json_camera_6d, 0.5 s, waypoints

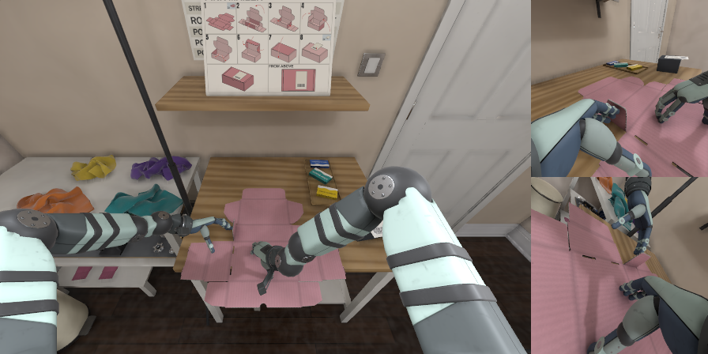R -13 287 674, -3 72 69, -59 -57 57, 81, tips 12 -13 102, 18 89 104, 3 90 105, -11 90 102. L -151 209 692, 61 76 22, -45 57 -69, 81, tips 13 11 103, 17 -89 104, 4 -90 105, -11 -90 102. Base. Head 0 42. Camera 1456, 0 -74 -67
{"right": {"position": [-0.013, 0.287, 0.674], "rotation": [-0.806, 0.389, -0.447, -0.592, -0.569, 0.571], "gripper": 0.081, "thumb": [0.012, -0.013, 0.102], "index": [0.018, 0.089, 0.104], "middle": [0.003, 0.090, 0.105], "ring": [-0.011, 0.090, 0.102]}, "left": {"position": [-0.151, 0.209, 0.692], "rotation": [0.648, -0.323, -0.690, -0.450, 0.569, -0.688], "gripper": 0.081, "thumb": [0.013, 0.011, 0.103], "index": [0.017, -0.089, 0.104], "middle": [0.004, -0.090, 0.105], "ring": [-0.011, -0.090, 0.102]}, "base": [0.000, 0.000, 0.000], "head": [0.002, 0.732]}

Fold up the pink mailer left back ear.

{"right": {"position": [-0.012, 0.296, 0.680], "rotation": [-0.806, 0.385, -0.449, -0.590, -0.569, 0.573], "gripper": 0.075, "thumb": [0.016, -0.005, 0.104], "index": [0.018, 0.089, 0.104], "middle": [0.003, 0.085, 0.107], "ring": [-0.011, 0.090, 0.102]}, "left": {"position": [-0.139, 0.205, 0.699], "rotation": [0.515, 0.141, -0.846, -0.779, 0.489, -0.393], "gripper": 0.081, "thumb": [0.013, 0.010, 0.103], "index": [0.019, -0.089, 0.104], "middle": [0.004, -0.090, 0.105], "ring": [-0.011, -0.090, 0.102]}, "base": [0.000, 0.000, 0.000], "head": [0.002, 0.731]}
